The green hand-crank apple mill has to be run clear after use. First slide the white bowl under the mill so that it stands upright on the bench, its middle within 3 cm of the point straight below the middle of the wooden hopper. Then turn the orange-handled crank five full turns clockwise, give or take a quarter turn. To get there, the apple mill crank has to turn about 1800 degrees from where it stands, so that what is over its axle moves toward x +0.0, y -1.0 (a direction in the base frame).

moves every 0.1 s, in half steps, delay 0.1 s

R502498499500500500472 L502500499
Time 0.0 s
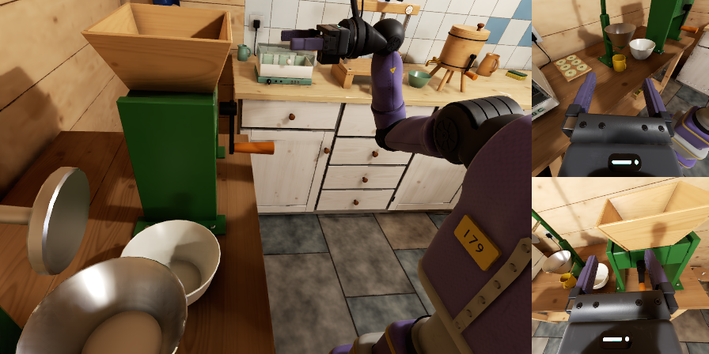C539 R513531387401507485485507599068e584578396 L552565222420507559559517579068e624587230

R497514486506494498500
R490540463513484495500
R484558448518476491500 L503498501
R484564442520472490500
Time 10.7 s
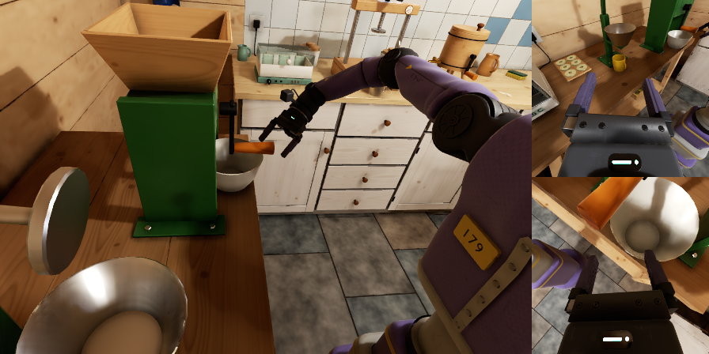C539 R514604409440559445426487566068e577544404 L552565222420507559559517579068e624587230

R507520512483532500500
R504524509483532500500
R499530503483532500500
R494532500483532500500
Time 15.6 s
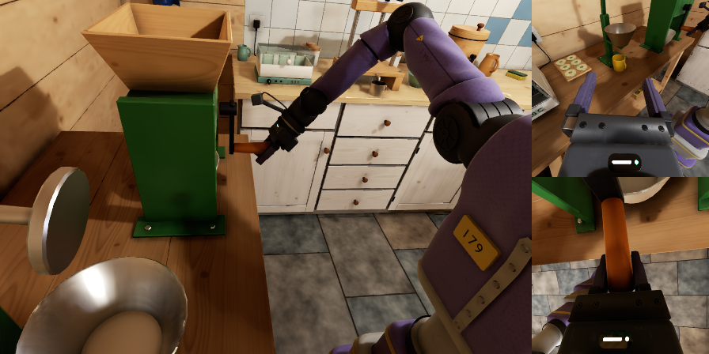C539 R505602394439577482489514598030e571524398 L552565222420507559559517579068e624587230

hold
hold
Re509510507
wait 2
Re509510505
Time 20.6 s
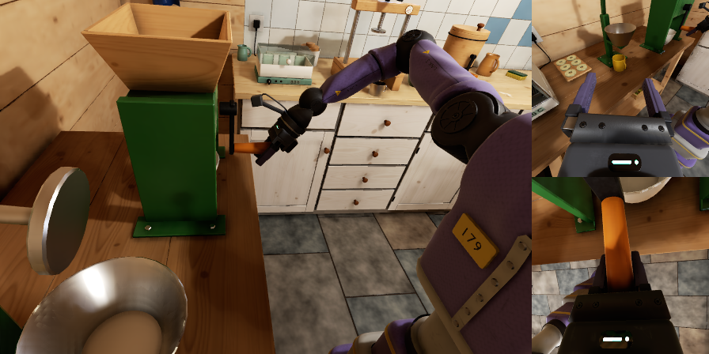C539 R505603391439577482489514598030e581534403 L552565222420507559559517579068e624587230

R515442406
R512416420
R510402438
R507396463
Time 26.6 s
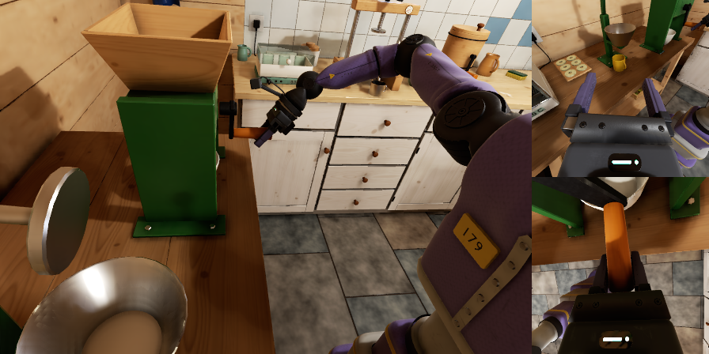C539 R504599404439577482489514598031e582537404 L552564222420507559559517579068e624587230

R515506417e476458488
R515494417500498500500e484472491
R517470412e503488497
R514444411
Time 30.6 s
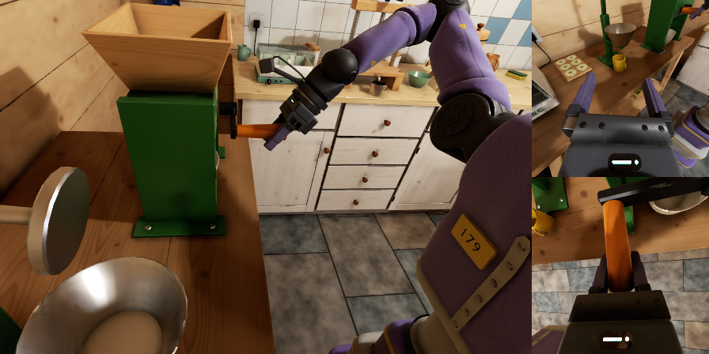C539 R508572370439577483489514598029e587517397 L552565222420507559559517579068e624587230

R493404565
R491418581
R489440597
R488460612
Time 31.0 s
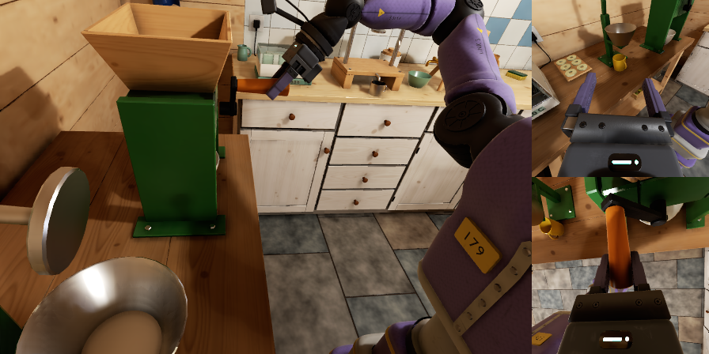C539 R507552381439577482489514598029e591520398 L552565221420507559559517579068e624587230

R487492619
R487522619
R488554606
R488576591
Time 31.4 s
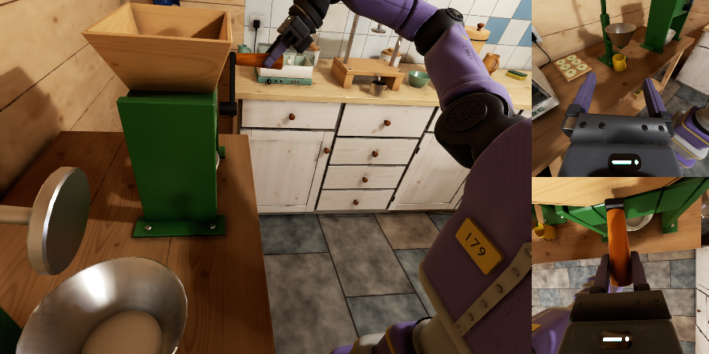C539 R504548404439577480488516598030e586527401 L552565221420507559559517579068e624587230

R492594568
R496602545
R500610517
R502614495 L501498502
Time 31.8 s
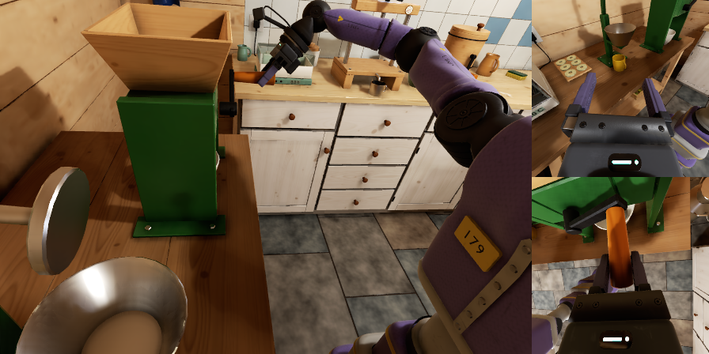C539 R503567419438576481489516598031e582535403 L552565222420507559559517579068e624587230

R506610467
R511600446
R513590424
R514576411
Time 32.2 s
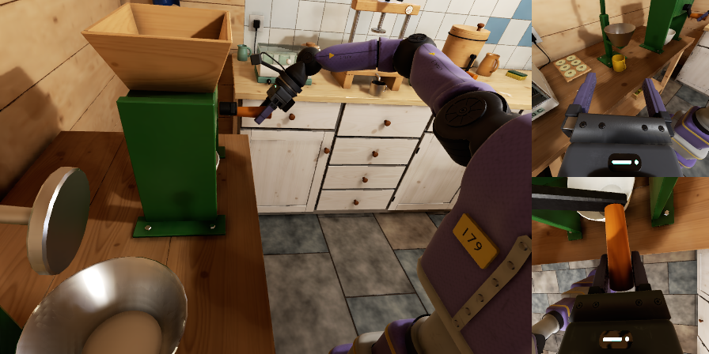C539 R503590414438576481489515598031e583538404 L552564223420507559559517579068e624587230

R515554408
R516536414
R512518444
R508508476
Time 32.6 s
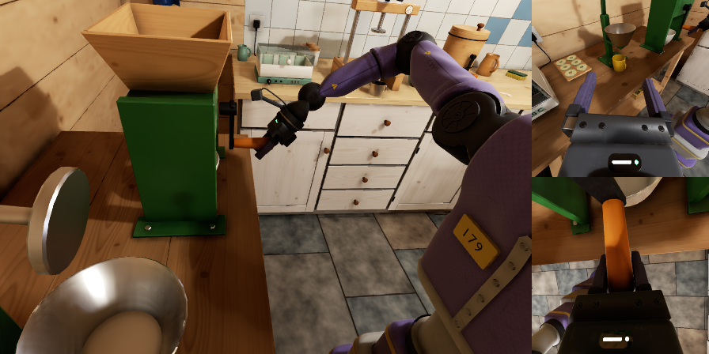C539 R505602397438577482489514598031e581535403 L552564222420507559559517579068e624587229

hold
hold
R504504494498500501530
hold
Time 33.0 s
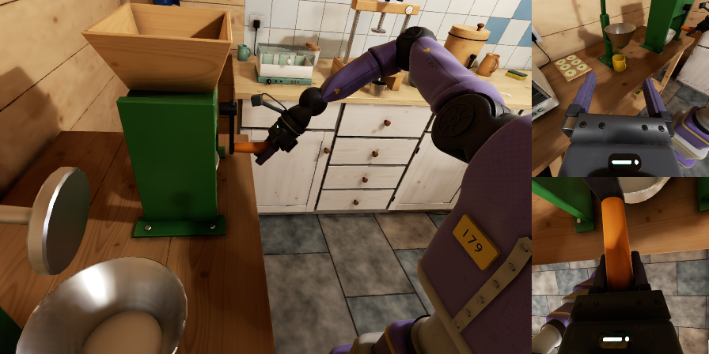C539 R505603394439577482489514598031e580534403 L552564222420507559559517579068e624587230

hold
R504498499
hold
hold
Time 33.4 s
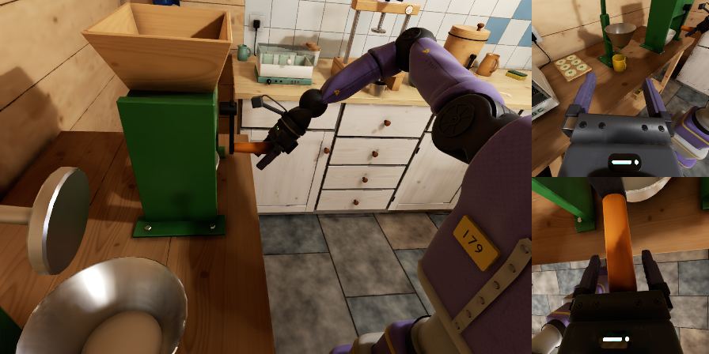C539 R505603393439577482489514598061e580534403 L552564222420507559559517579068e624587230

R504498500
R525496503502500495500
R550492506503500490500
R574496507501500487500
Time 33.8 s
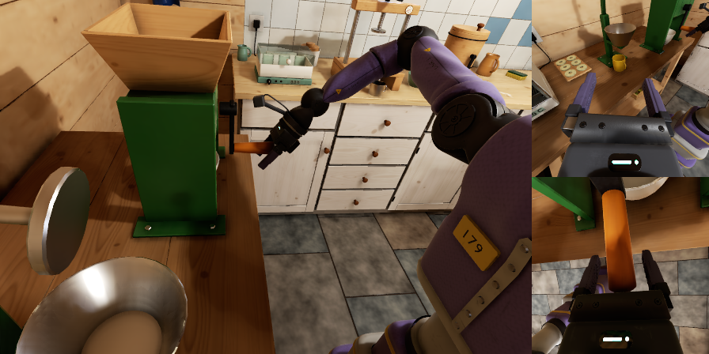C539 R508603394440578482489514598061e581533403 L552564222420507559559517579068e624587230

R592506509502500482500
R590508510502500482500
R576506509500500485500
R547504505501498491500
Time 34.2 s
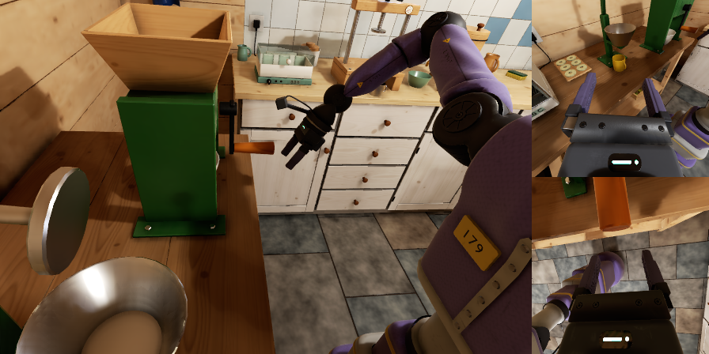C539 R525603396449584484491514599061e591526401 L552564222420507559559517579068e624587230

R518500502500498496500
hold
hold
hold
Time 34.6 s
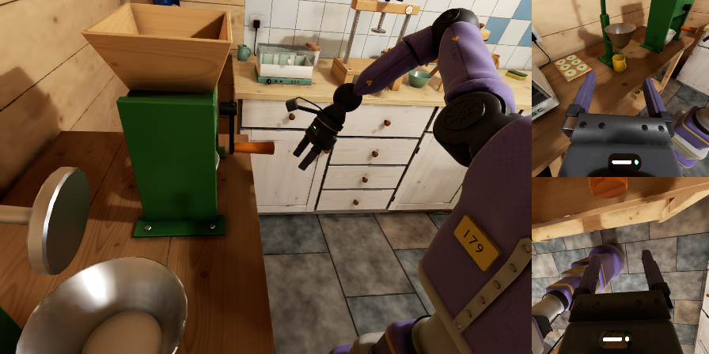C539 R531604396453587483491514599061e594524400 L552564222420507559559517579068e624587229

hold
hold
R503500501
hold
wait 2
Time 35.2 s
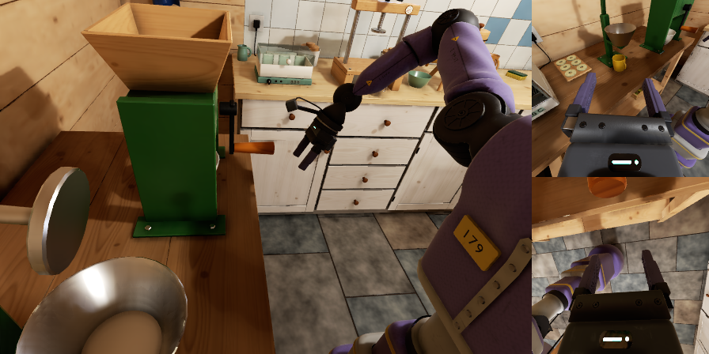C539 R531604397453587483491514599061e594524400 L552564222420507559559517579068e624587230

hold
hold
hold
hold
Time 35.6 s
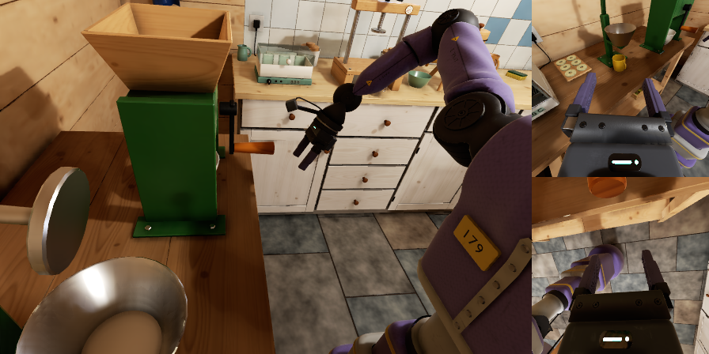C539 R531604397453587483491514599061e594524400 L552564222420507559559517579068e624587230

hold
hold
hold
hold
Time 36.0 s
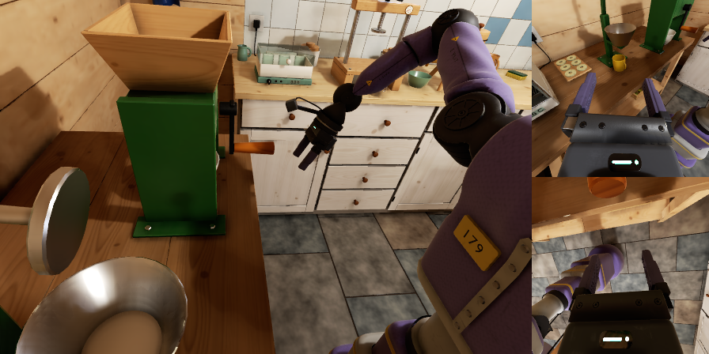C539 R531604397453587483491514599061e594524400 L552564222420507559559517579068e624587230

done
